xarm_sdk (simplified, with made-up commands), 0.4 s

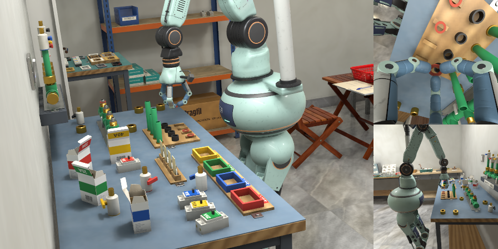R 320 91 94, 1 0 -100, 100 2 1, 18, tips 0 -17 133, 14 8 133, -16 9 133. Base. Camera 714 1767 574, -24 -92 -30, -96 27 -8
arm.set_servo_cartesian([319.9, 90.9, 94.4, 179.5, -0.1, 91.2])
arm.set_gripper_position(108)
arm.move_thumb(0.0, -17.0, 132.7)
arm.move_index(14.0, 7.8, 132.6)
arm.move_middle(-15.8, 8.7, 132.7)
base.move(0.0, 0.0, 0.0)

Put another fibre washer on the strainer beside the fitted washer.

arm.set_servo_cartesian([390.2, 48.4, 147.6, 179.8, 0.0, 91.1])
arm.set_gripper_position(17)
arm.move_thumb(0.0, -14.3, 131.0)
arm.move_index(9.4, 5.4, 129.8)
arm.move_middle(-11.2, 6.3, 129.8)
